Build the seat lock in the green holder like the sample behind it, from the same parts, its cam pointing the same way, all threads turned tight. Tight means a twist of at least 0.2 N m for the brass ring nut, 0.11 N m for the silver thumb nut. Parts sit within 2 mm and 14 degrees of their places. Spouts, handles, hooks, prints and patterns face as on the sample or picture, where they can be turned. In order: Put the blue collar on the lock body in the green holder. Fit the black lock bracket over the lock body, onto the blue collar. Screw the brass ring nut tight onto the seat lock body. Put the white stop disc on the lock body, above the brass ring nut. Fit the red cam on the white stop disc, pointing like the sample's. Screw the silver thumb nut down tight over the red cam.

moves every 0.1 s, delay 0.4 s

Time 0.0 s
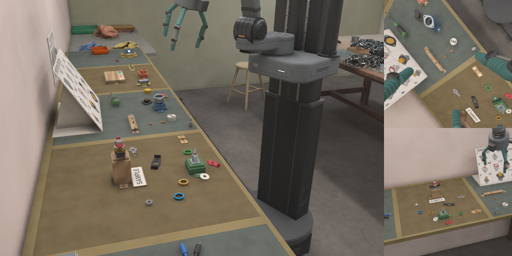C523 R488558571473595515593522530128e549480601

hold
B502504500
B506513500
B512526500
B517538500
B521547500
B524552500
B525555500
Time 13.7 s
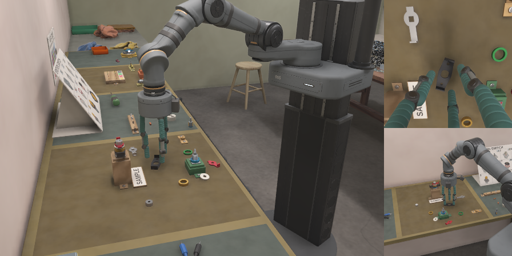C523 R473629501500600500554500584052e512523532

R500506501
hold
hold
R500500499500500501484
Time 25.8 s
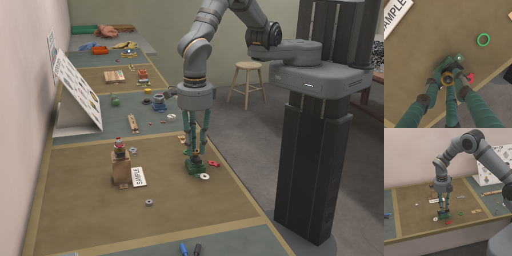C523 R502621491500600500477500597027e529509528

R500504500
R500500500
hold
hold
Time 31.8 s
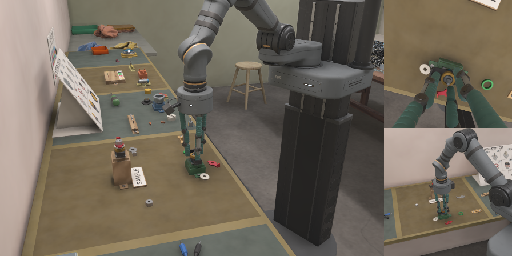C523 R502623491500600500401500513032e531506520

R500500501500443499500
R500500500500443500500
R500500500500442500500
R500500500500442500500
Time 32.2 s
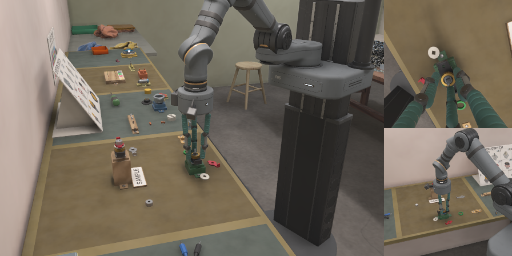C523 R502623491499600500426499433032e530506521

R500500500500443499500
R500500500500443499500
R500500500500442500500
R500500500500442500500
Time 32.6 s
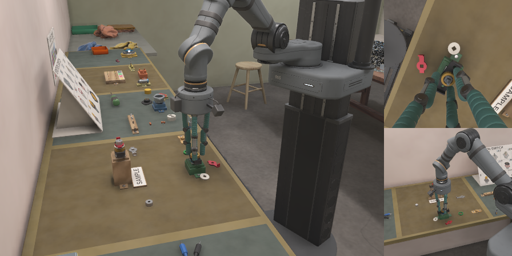C523 R502623491499600500504500400032e530507522

R499500500500443500500
R500500500500443500500
R500500500501443500500
R500500500501442499500
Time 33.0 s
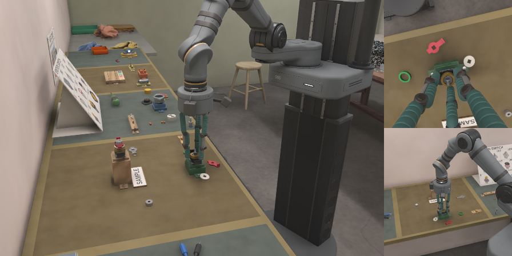C523 R502623491499600500579500439032e529507524

R500500500500442499500
R500500500500443500500
R500500501500443500500
R500500500500442500500
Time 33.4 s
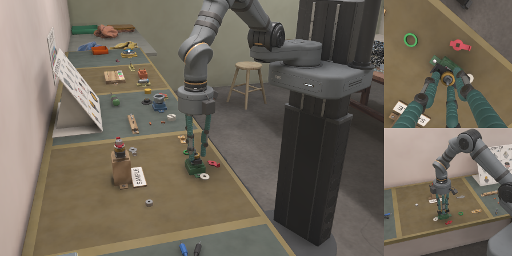C523 R502623491499600500598501521032e529508525

R500500500500442500500
R500500500500443500500
R500500500500443499500
R500500500501446499489
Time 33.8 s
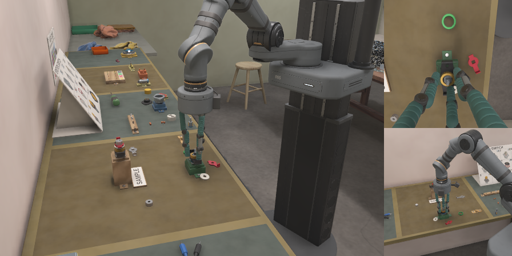C523 R502623491500600500547500588032e529509526

R500500500500466500500
hold
R500500500500499500500
hold
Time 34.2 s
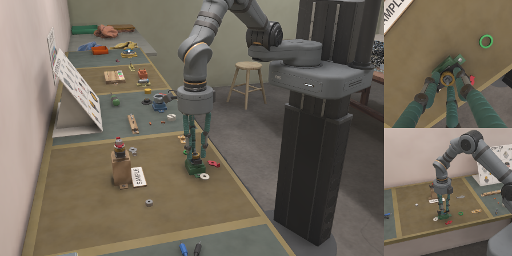C523 R502623491500600500463500593032e528510527

R500500500500500500492
hold
hold
R500500500500523500500e500501502
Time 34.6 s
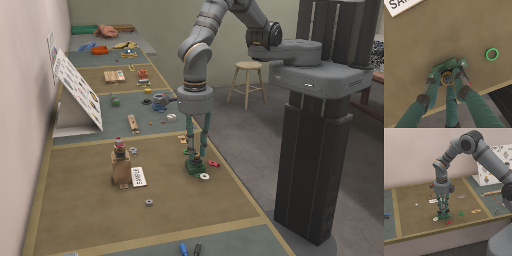C523 R502623491500600500445500584027e528510527

R500500500500546500500
R500500500500553500500
R500500500500553500500
R500500500500554500500
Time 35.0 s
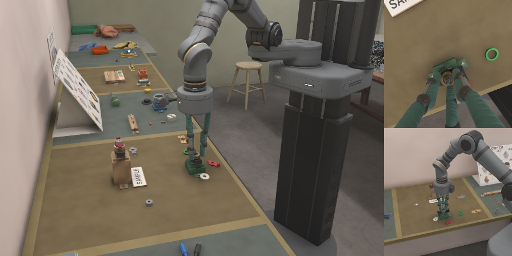C523 R502623491500600500449500586027e528510527

R500500500500554500500
R500500500500554500500
R500500500500554500500
R500500500500554500500
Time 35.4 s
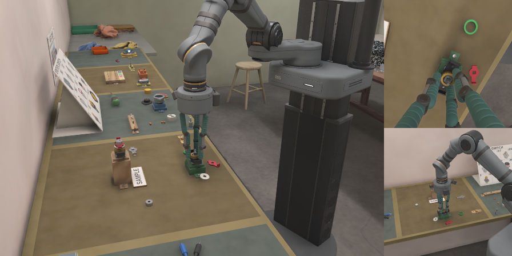C523 R502623491500600500526500596027e528510527

R500500500500554500500
R500500500501554500500
R500500500501554500500
R500500501500553501500
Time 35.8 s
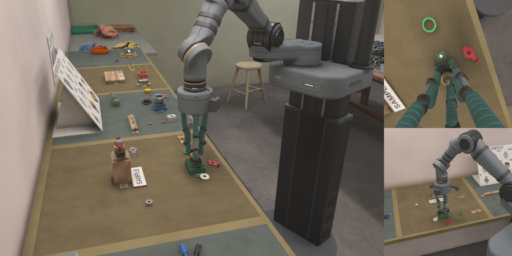C523 R502623491500600500588500547027e528509526

R500500501500553501500
R500500501500554500500
R500500500500554500500
R500500500500554500500e500500500
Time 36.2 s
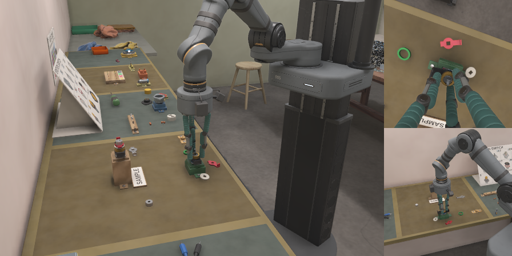C523 R502623491500600500595500467027e529508524

R500500500500554500500
R500500500500554500500
R501500500500554500500
R501500500500554501500
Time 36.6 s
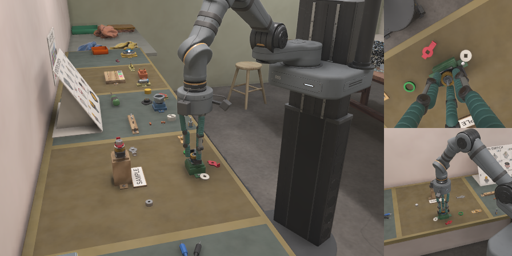C523 R502623491500600500541500409027e529507523

R501500500500554500500
R500500500500554500500
R500500500500554500500
R501500500500553500500
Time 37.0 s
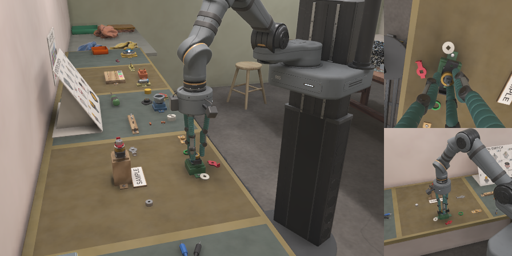C523 R502623491500600500462500408027e529507523

R501500500500554500500
R501500500500554500500
R500500500500554500500
R500500500500554500500
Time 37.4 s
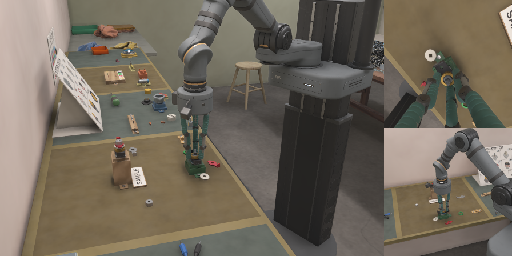C523 R502623491499600500406499465027e530506521

R500500500500550500500
R501500500500531500500
hold
hold
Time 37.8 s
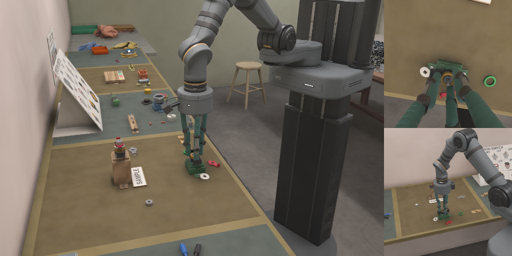C523 R502624491499600500406500535027e531506520

hold
R500500500500500500510
R500500500500500500505
hold
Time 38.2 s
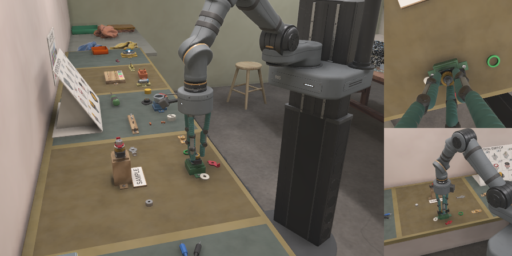C523 R502624491499600500433500574027e532506519

hold
R500500500500487500500
R500500500500464500500
R500500500500448499500
R499500501500443499500
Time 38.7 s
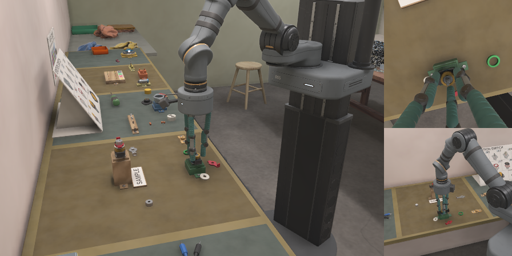C523 R502624491499600500433500574032e532506519

R499500500500442500500e496501506
R500500500500442500500
R500500500500442500500
R500500500500443500500
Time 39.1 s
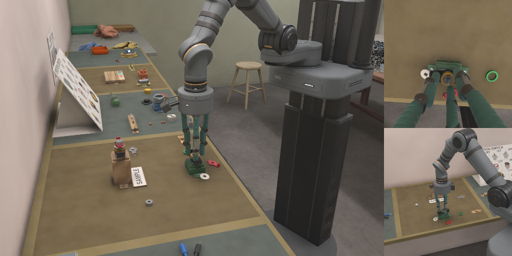C523 R502624491499600500411500546032e531506519

R500500500500443499500
R500500500500442499500
R500500500500442499500
R500500500500443500500
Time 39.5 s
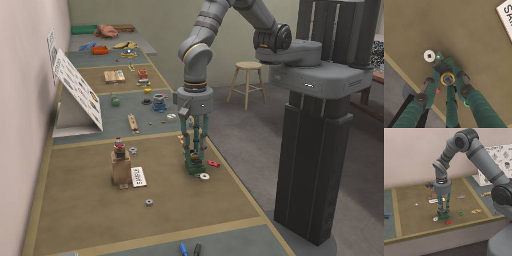C523 R502624491499600500413500451032e530507521

R500500500500443500500
R500500500500442499500
R500500500500442499500
R500500500500442499500
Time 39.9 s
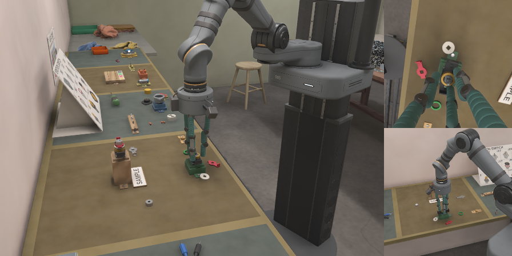C523 R502624491500600500481500402032e529507522

R500500500500443500500
R500500500500443500500
R500500500500442499500
R500500500500442499500
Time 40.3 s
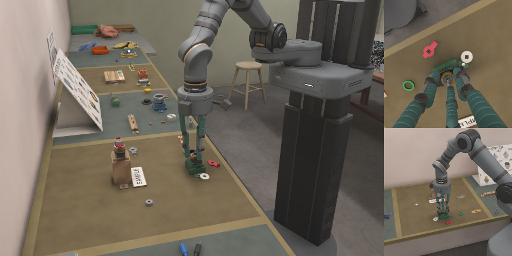C523 R502624491500600500563500422032e529508523

R499500500500442500500
R500500500500442500500
R500500500500443500500
R500500500500443500500
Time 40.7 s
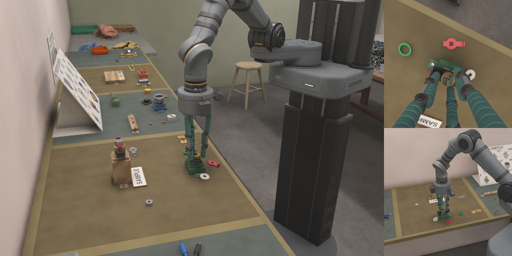C523 R502624491500600500600500498032e529509525

R500500500500442500500
R500500500500442500500
R500500500501443500500
R500500500501443500500
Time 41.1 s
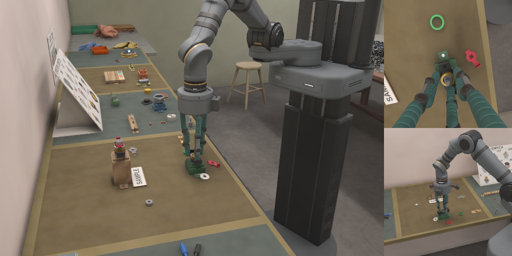C523 R502624491500600500565500576032e528509526

R500500500500455499489
R500500500500478499500
R500500500500495500500
hold
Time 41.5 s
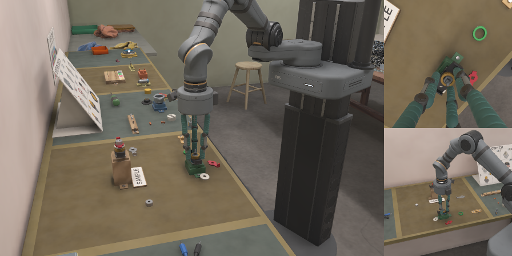C523 R502623491499600500484500599032e528510526

hold
R500500500500500500493
R500500500500500500504
hold
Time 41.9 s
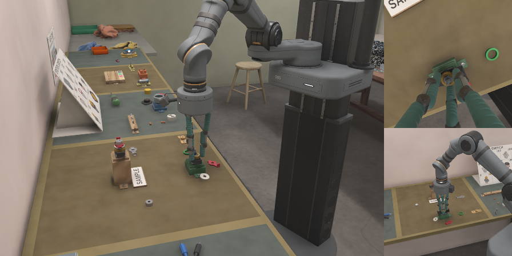C523 R502624491500600500446500584027e528510527

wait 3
R500500500500523500500
R500500500500545500500
R500500500500553500500e499502501
R500500500500554500500
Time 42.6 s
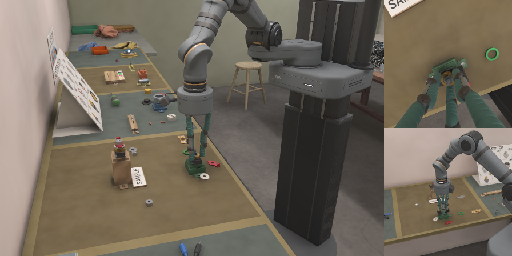C523 R502624491500600500446500584027e528510527

R500500500500554501500
R500500500500551501500
R500500500500538500500
R500501500500525500500
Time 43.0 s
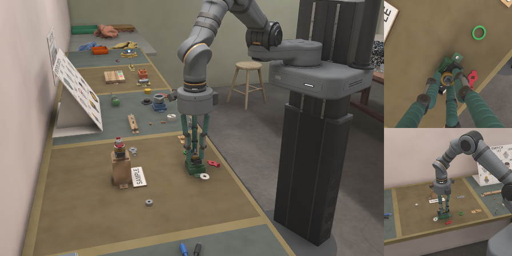C523 R502624491500600500507500600027e528510527

R500501500500519500500
R500500500500518500500
R500500500500518500500
R500500500500520500500
